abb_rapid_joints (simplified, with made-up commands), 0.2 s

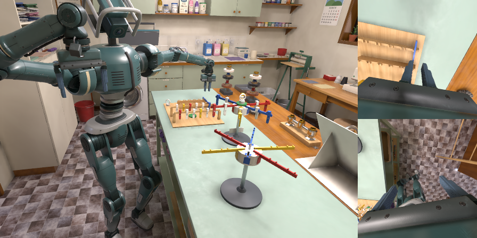R joints 144 71 -107 110 -60 115 -116, 329 -342 1292, -1 0 -100, -35 -94 0, 110. L joints 92 105 -112 51 -77 75 81, 130 785 973, 0 -1 -100, 68 74 -1, 22. Torso joints 492. Base. Camera 944 -683 1511, -54 72 -44, 80 60 3
T_ROB_R: MoveAbsJ [144.0,70.6,-107.5,110.0,-60.4,115.5,-116.0], v10, fine, tool0;
T_ROB_R: g_MoveTo 110.0;
T_ROB_L: MoveAbsJ [91.8,105.3,-111.5,50.7,-77.3,74.9,81.1], v10, fine, tool0;
T_ROB_L: g_MoveTo 21.9;
Set_torso [492.5];
Set_base [0.0,0.0,0.0];

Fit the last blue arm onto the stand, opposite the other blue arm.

T_ROB_R: MoveAbsJ [143.7,70.7,-107.7,109.6,-60.8,115.3,-116.6], v150, fine, tool0;
T_ROB_L: MoveAbsJ [91.5,105.4,-110.9,51.5,-77.9,75.0,81.8], v300, fine, tool0;
Set_base [-16.6,11.9,1.7];
